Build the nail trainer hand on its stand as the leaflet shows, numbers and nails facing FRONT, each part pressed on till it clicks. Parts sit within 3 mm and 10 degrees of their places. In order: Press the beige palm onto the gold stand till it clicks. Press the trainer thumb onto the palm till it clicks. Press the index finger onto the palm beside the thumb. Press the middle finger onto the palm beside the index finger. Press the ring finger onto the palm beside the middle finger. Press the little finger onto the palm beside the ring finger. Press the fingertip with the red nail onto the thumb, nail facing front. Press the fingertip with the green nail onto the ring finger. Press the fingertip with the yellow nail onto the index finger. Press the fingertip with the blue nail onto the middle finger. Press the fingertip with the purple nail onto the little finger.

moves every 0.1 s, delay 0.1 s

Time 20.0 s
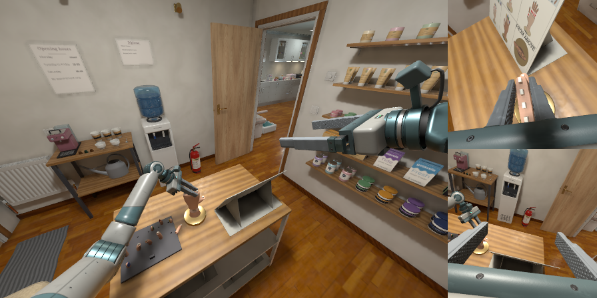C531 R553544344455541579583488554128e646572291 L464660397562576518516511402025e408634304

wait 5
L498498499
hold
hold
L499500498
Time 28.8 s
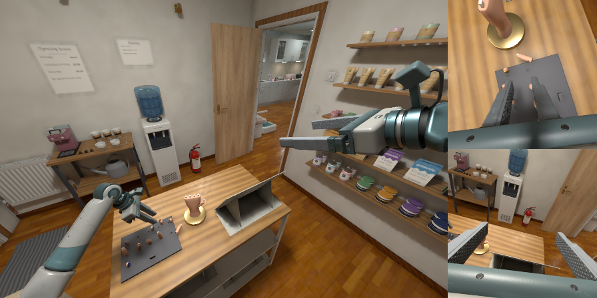C531 R553544345455541579583488554128e647572291 L414672363534591522541507409033e379638272

L453547462499491508500
L456547464498492507500
L464540471
L473531478499497503500
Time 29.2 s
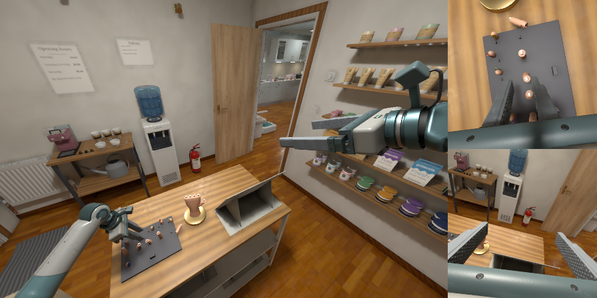C531 R553544345455541579583488554128e647572291 L399687352524594523549509413033e374640255

L484518487
hold
hold
hold
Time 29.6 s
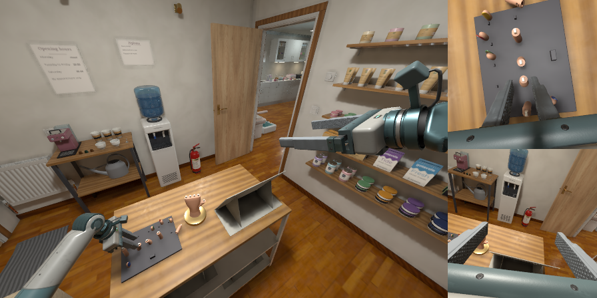C531 R553544345455541579583488554128e647572292 L394693348523595523550509414033e373640248

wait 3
L501499499
hold
hold
L502507500
L503515502
L504524503e507506502
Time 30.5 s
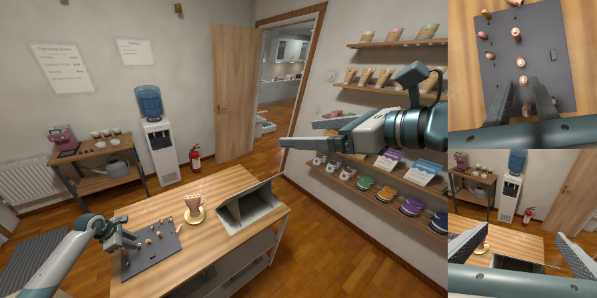C531 R553544345455541579583488554128e647572292 L394694348522595523550509414033e373640248

L504527503
L503523502
L502516501
L501508500501500501500
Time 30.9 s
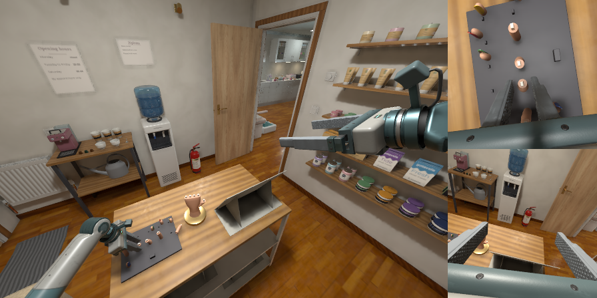C531 R553544345455541579583488554128e647572291 L395702349522595523550509414033e375642249

hold
hold
L500499499
hold
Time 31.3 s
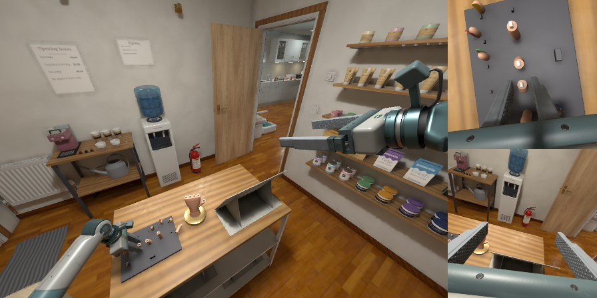C531 R553544345455541579583488554128e647572292 L395703349522595524550510414033e376643249

L500499499500500500466
hold
hold
hold
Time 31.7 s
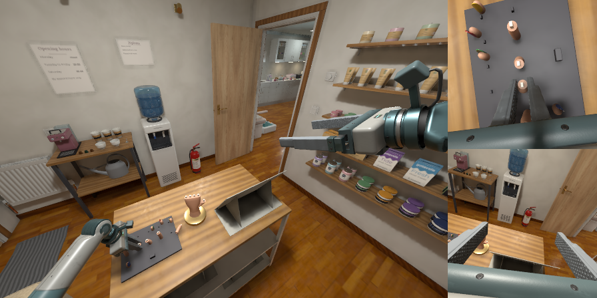C531 R553544345455541579583488554128e647572292 L395703349522595524550510414018e376643249

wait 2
L501490499
L503480500
L513464504
L525454508
L540451513500501500500
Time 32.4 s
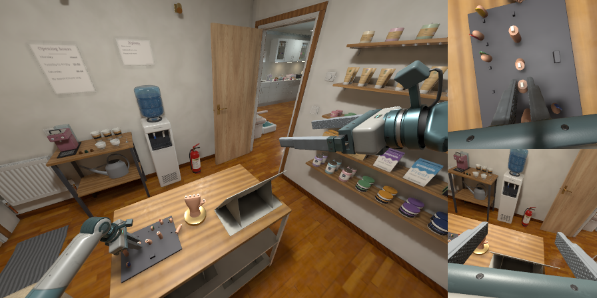C531 R553544345455541579583488554128e647572292 L397699350522595524550510414018e375642249

L552455517500503500500
L560462521500506499500
L564467523500507499500
L566472525500508499500
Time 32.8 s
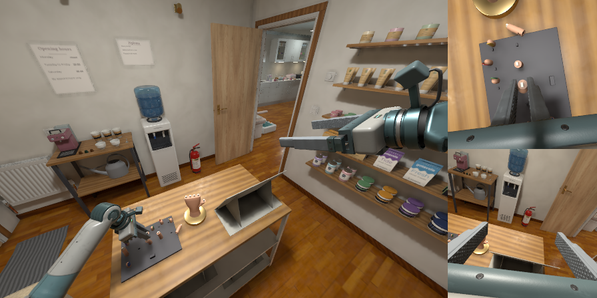C531 R553544345455541579583488554128e647572292 L411685355522595523548510413018e378642259

L567475526500508500500
L568478527500509500500e536500552
L568480528500508499500e538498552
L567483530501508499500
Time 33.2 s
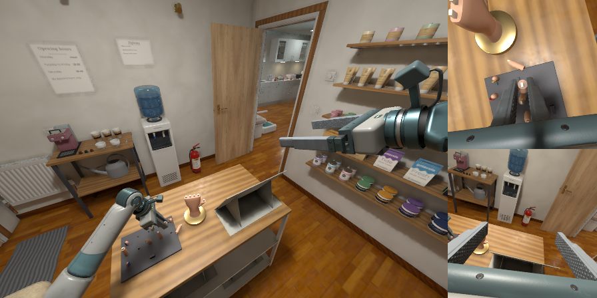C531 R553544345455541579583488554128e647572291 L432677363524595521540510409018e389644274

L567485531501508499500
L566486534501508500500
L565488536501508500500
L563490539501508500500
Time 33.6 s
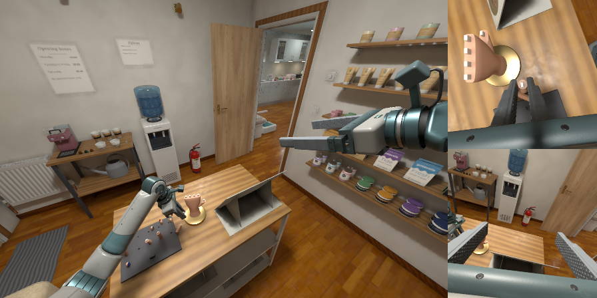C531 R553544345455541579583488554128e646572291 L453672373526595519532510406018e402642289

L559492543501508499500
L553494549501507499500
L544496552501506499500
L529498548501504500500
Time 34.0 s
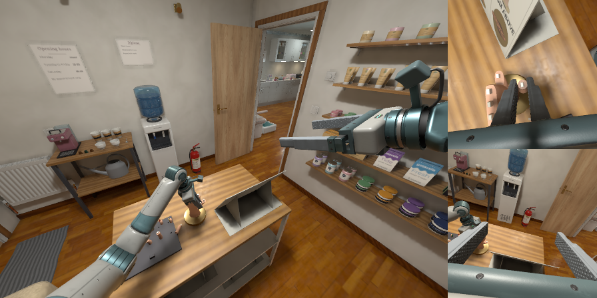C531 R553544344455541579583488554128e646572291 L472670386528595516523509403018e417637304

L515500539
L505500524501501500500
hold
hold
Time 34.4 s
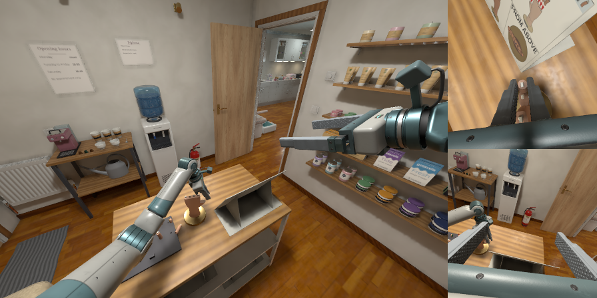C531 R553544344455541579583488554128e646572291 L480670399529595515520509402018e427630314

hold
hold
hold
hold
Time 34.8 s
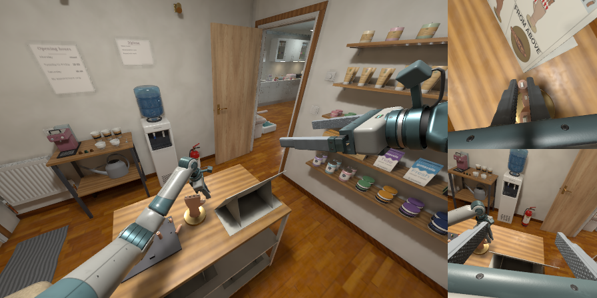C531 R553544344455541579583488554128e646572291 L480670401529594516520510402018e427629315

hold
L497500499
hold
hold
hold
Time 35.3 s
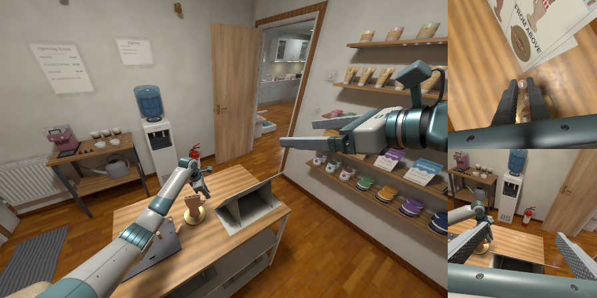C531 R553544344455541579583488554128e646572291 L479670401529594516520510402018e427629315

hold
L494499498e495497502
L489499496499499500500
L484499495
L484500495498499500500
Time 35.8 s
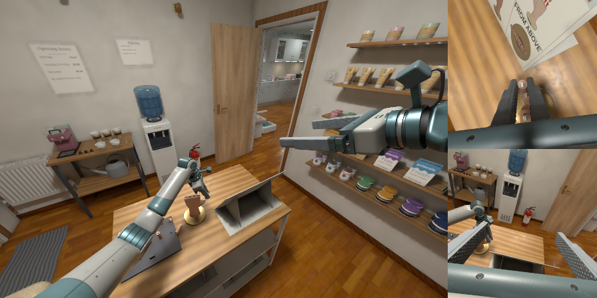C531 R553544344455541579583488554128e646572291 L478670400529595516520510403018e425629315

L487502496
L492505498
L497507498
L499509499
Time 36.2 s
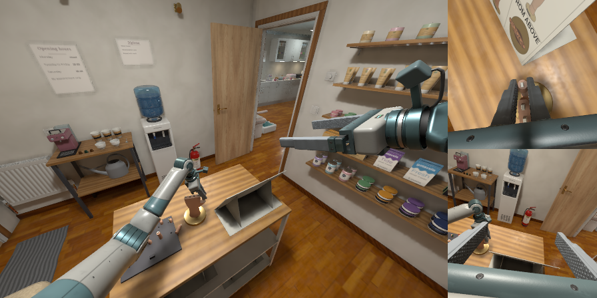C531 R553544344455541579583488554128e646572291 L474671400529595514521508403018e423629314

L501509500
L501508500
L500508500
L499506499
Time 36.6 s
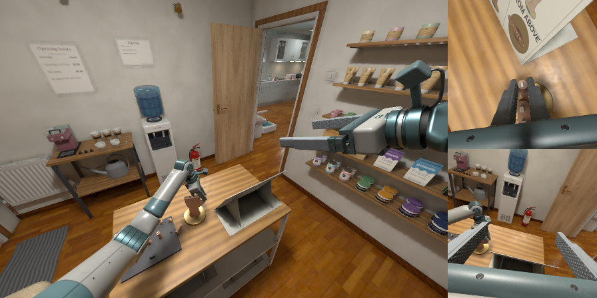C531 R553544344455541579583488554128e646572291 L474674400529595514521508403018e423630313

L499504499
hold
hold
hold
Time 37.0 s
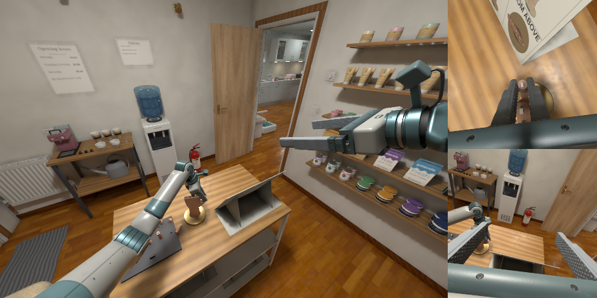C531 R553544344455541579583488554128e646572291 L474675400528595514521508403018e424630313

L499505499
L499509499
L499512499
L499515499
L499516499
L499514499
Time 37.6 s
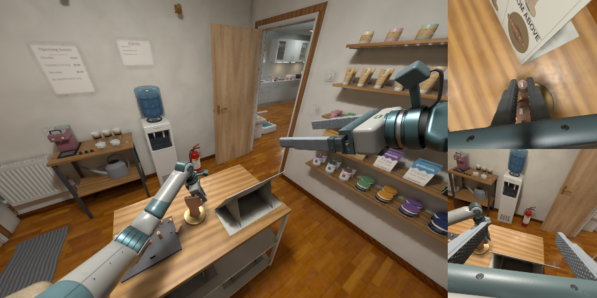C531 R553544345455541579583488554128e646572292 L474675401529595515521509403018e424631314

L499508499
L499502499
L499500499
L499498499
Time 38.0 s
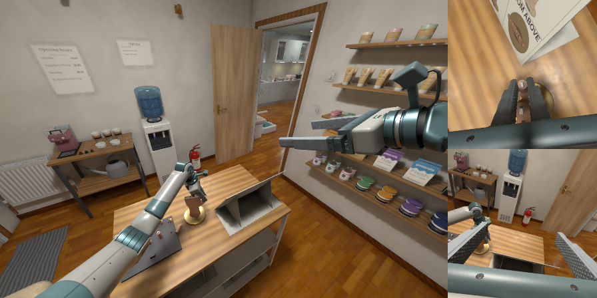C531 R553544345455541579583488554128e646572292 L474675401529595515521509403018e424631314

hold
hold
hold
hold
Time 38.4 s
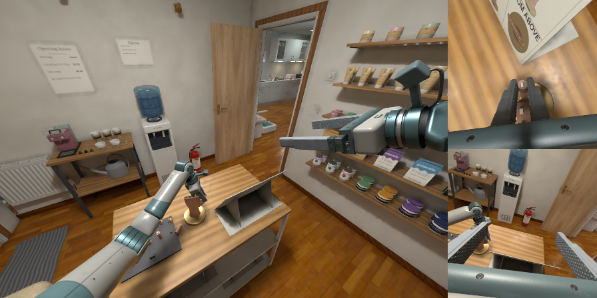C531 R553544344455541579583488554128e646572291 L474675400529595514521508403018e424631313

hold
L499498499500501500511
hold
L499498499
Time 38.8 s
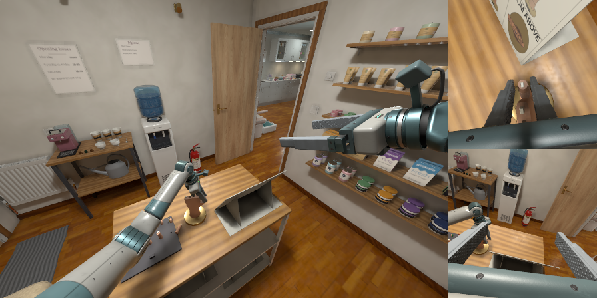C531 R553544344455541579583488554128e646572291 L474675400529595514521508402029e424631313

hold
L498495498
L497488498
L494474496
L489459492
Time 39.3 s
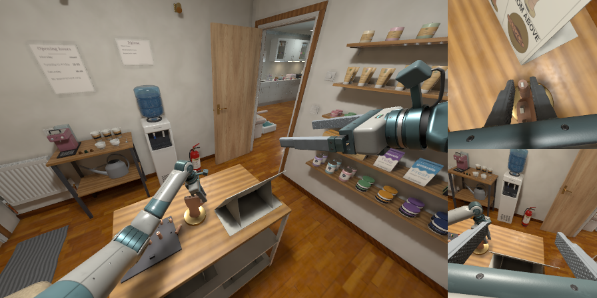C531 R553544344455541579583488554128e646572291 L474674399529595514520508402029e424630313

L480453486500498500500e481491503
L471456477500496500500
L462471471499489500500
L456491466498479499500
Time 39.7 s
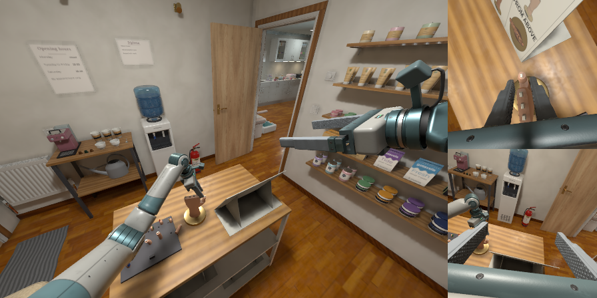C531 R553544344455541579583488554128e646572291 L469661396528595515522509403029e418628313

L454510465497469499500
L454525465497463499500
L458535468497460499500
L461542471497459498500
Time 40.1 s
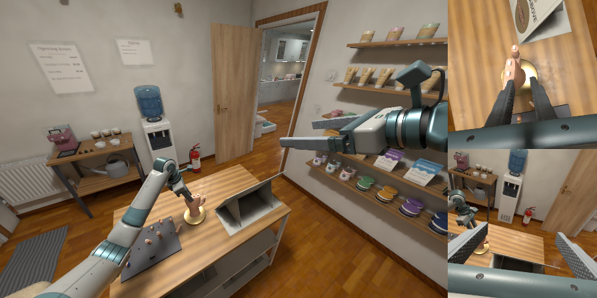C531 R553544344455541579583488554128e647572291 L456661386524595520548507412029e410636303

L465547475497459498527e499532453
L468550478498459498500e513533454
L472553482498461498500e535535456
L477556486499463498500e558536459
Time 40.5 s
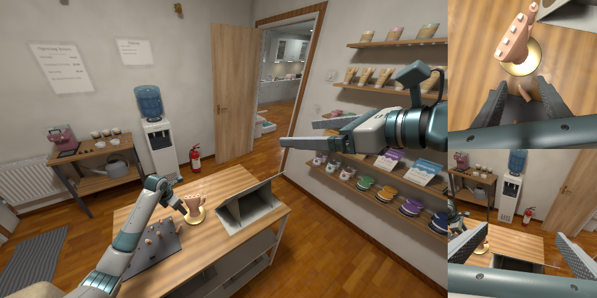C531 R553544344455541579583488554128e646572291 L444675378516595527581503442056e409647287

L482554490499470499500e564529467
L489545494499481500500e556520478
L494531497e539511488
L498517499500497501500
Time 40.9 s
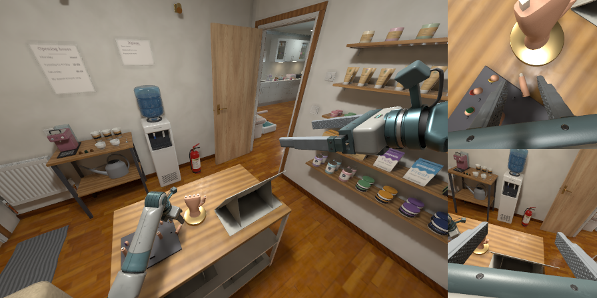C531 R553544345455541579583488554128e646572291 L438692375509595529596499473056e426657276

hold
hold
hold
hold
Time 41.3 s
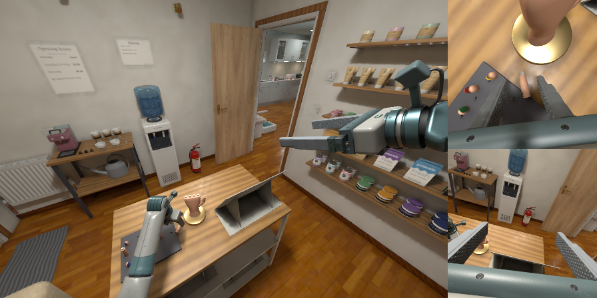C531 R553544345455541579583488554128e646572291 L437696375507595529597500476056e432658274

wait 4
L500499499
hold
hold
L501504503499499500470e512498507
L502510507497498500500e522496512
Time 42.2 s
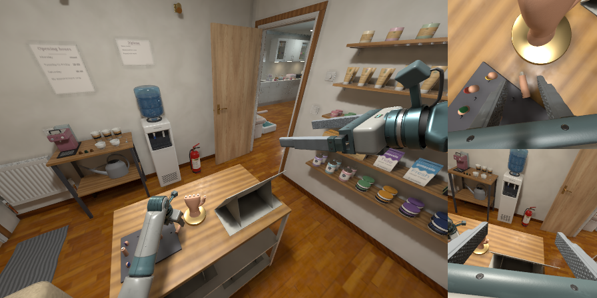C531 R553544345455541579583488554128e646572291 L437696375507595529597500475055e432658274

L503517509495497501500e530494516
L502522508494496501500e531494517
L502524505e530495513
L501524503e528496508
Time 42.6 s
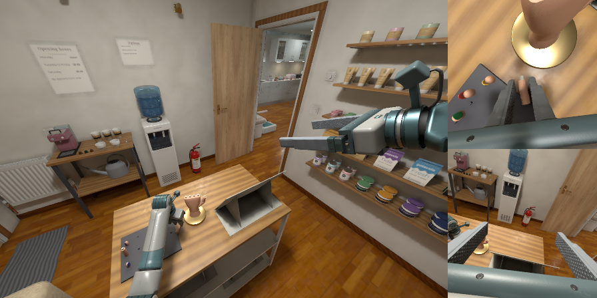C531 R553544345455541579583488554128e646572291 L438702378506597525598499479026e439657278

L500519502e523497504
L500513501500500501500e518498503
L500507500e511499502
hold
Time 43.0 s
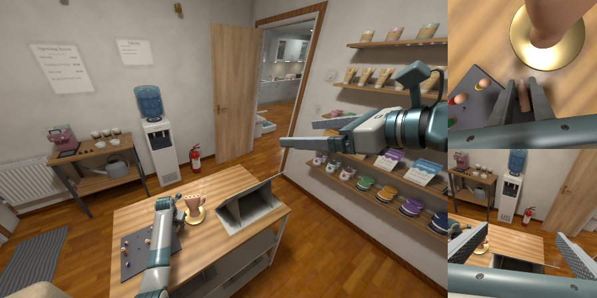C531 R553544344455541579583488554128e646572291 L439708379505597523598499479026e447656280

L499501499
hold
hold
L499499499500500500474
hold
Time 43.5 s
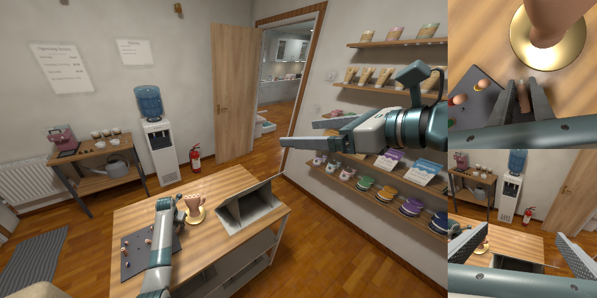C531 R553544345455541579583488554128e646572291 L439708379505597524598500479026e448656280

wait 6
L498500499
hold
hold
L498491498e508497503
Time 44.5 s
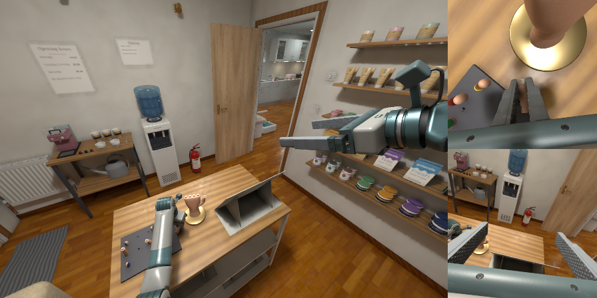C531 R553544345455541579583488554128e646572291 L438708379505597523598500479016e448656280

L498483496500501500500e514496504
L498477491501508499500e508499500
L496479484501517500500
L496484481502528499500
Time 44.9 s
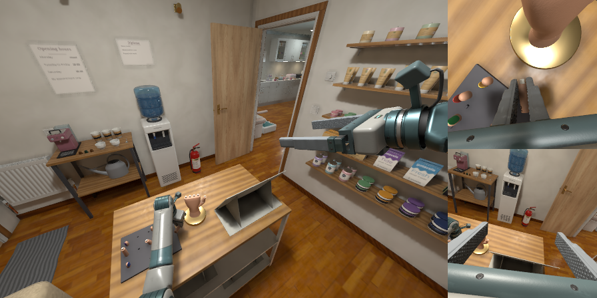C531 R553544345455541579583488554128e646572291 L438704377506597524597500476016e451656280

L496489481503537498500e465506489
L497493482503542497500e453504491
L497495482503544497500e449502493
L498497482503545497500
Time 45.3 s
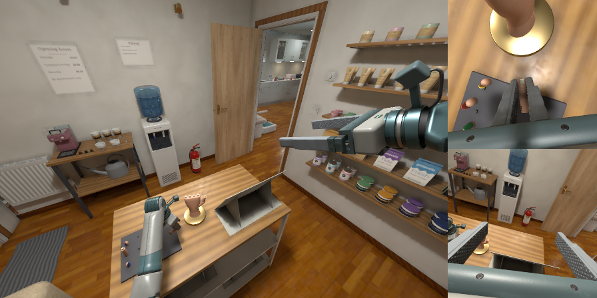C531 R553544345455541579583488554128e646572291 L437700372516596522581500441016e442658276

L498497481502545496500
L498497480502545496500
L497498479501545496500
L496498479501545496500
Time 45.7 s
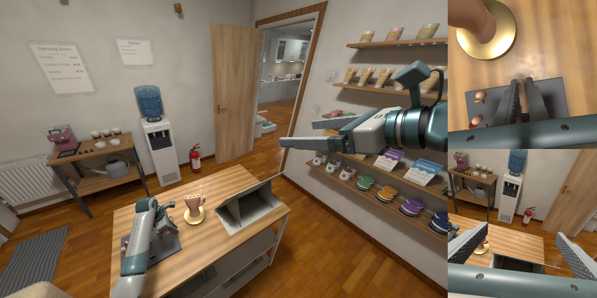C531 R553544345455541579583488554128e646572291 L437700366528595514543500410016e428658275

L496499480500545495500e455486510
L496499480500544495500e445480512
L495499479500544495500e436473515
L494500478499544495500e436467518
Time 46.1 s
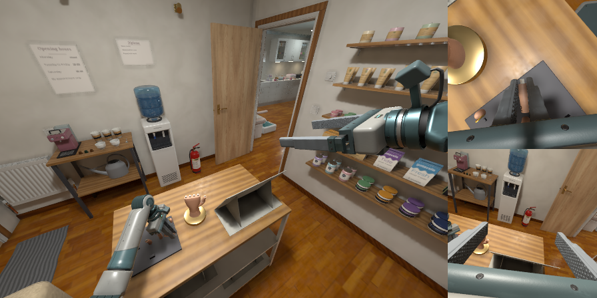C531 R553544345455541579583488554128e646572291 L436699360535594498495500400016e414654277

L493501477498544495500e442463521
L492501478498543496500e453463524
L492503478498539496500e466468522
L492506479498530497500e479479514
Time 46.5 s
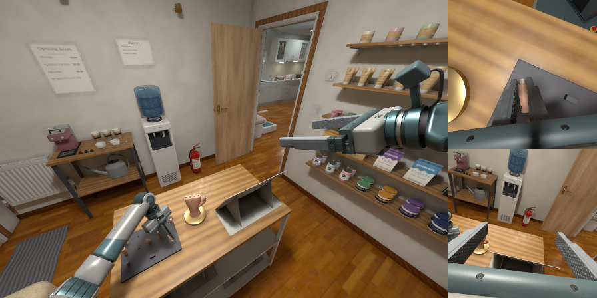C531 R553544345455541579583488554128e647572291 L435700353534592480449500414016e396644283

L493509481499520498500
L495507487
L497505492500505500500
hold
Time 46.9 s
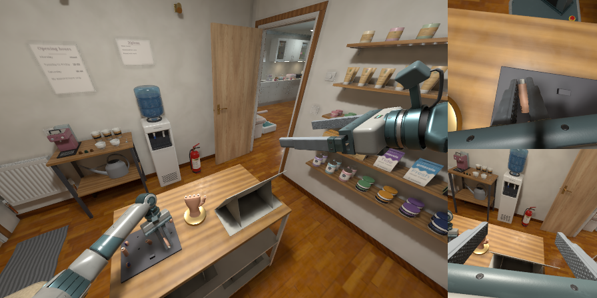C531 R553544344455541579583488554128e647572291 L432703348530591472431500427016e390639285

hold
hold
hold
hold
hold
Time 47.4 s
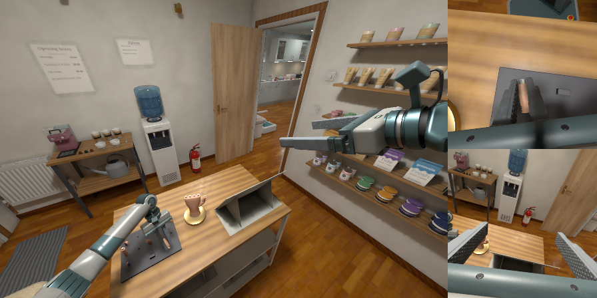C531 R553544345455541579583488554128e647572291 L432703348530591471431500428016e390639285

L501499499
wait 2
L500502499
L500505499499500499500
L500507499
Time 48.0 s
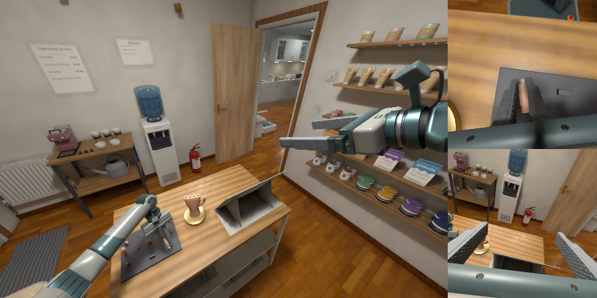C531 R553544345455541579583488554128e647572291 L432703348530591471431500428016e390639285

L500506500499500499500
L500505500499500499500
hold
L500502499
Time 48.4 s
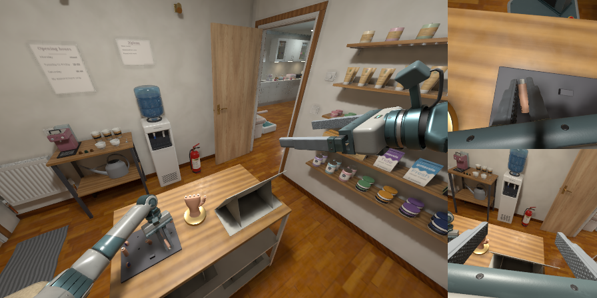C531 R553544345455541579583488554128e647572291 L433706348531590470431500428016e391639286

L499501499500500500510
L499500499500500500508
hold
L500499499
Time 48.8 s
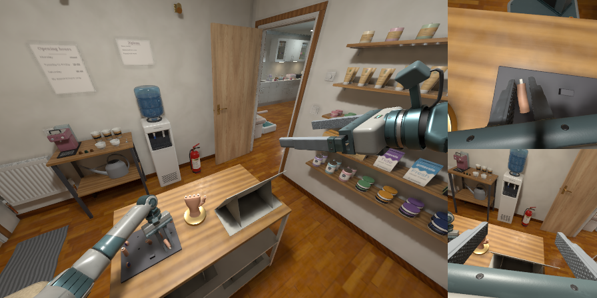C531 R553544345455541579583488554128e647572291 L432706348531590470431500428024e391639286

L500499499501500501500
L498499500505500505500
L496499502510500511500
L495499502514500515500
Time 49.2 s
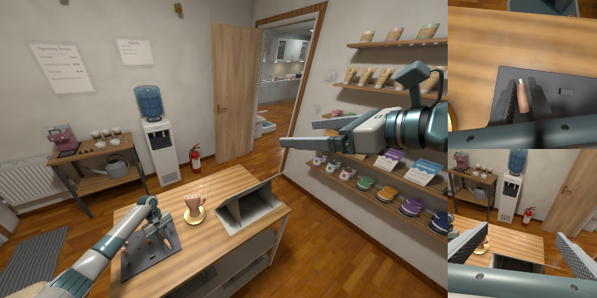C531 R553544345455541579583488554128e647572291 L432706348529591472431500428024e391639285

L497500503516500516500
L497501502517500517500
L498501502517500517500
L497500502517500517500
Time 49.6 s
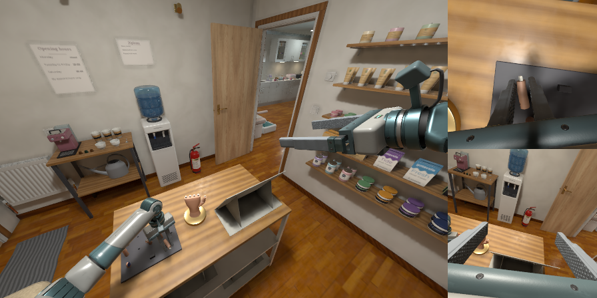C531 R553544345455541579583488554128e647572291 L431707349512599488431500428024e388640280

L497499502517500517500
L497498503517500517500
L497498502516500517500
L497497502516500517500
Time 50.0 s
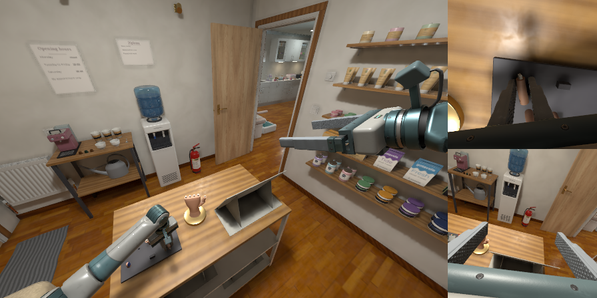C531 R553544345455541579583488554128e647572291 L430707350493600506431500428024e387642276

L497497502516500517500
L497497502517500517500
L498497502517500517500
L498496502517500517500
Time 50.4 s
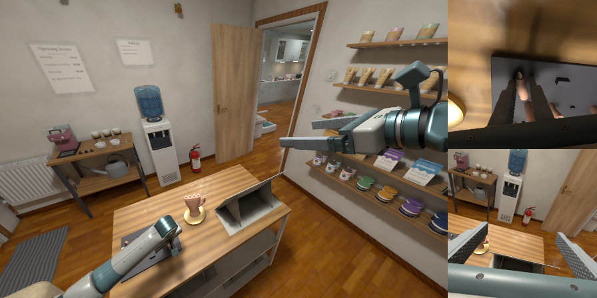C531 R553544345455541579583488554128e646572291 L429706351475594524431500428024e389645272

L498497501517500518500
L498498501517500518500
L498499501516500517500e511508496
L498499501512500512500
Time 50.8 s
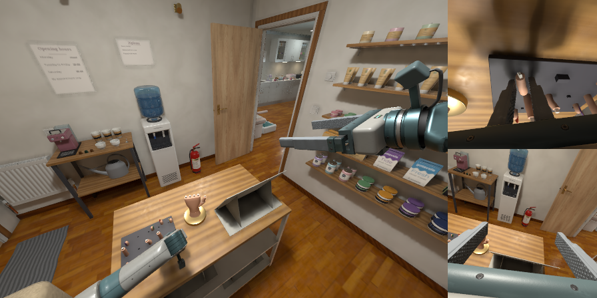C531 R553544345455541579583488554128e646572291 L428705352458582540431500428024e392648270

hold
hold
hold
hold
